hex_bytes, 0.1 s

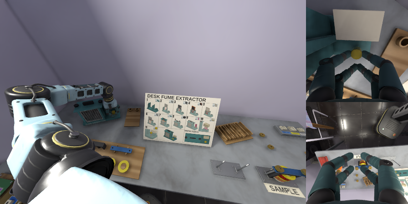R 625 303 -67, 0 100 0, -98 0 20, 15, tips 19 -16 131, 19 16 131, -19 16 131, -19 -15 131. L -289 564 500, -3 100 -1, 95 3 32, 19, tips 19 16 130, 19 -19 131, -19 -4 131, -19 6 131. Base. Head 36 42. Camera 625, 0 67 74, 100 0 0

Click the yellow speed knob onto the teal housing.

800800800800800800DCB8008008008008008008008008008008008007FC7FB819800800800F7C800800800800800800800800800800800800800800800800800
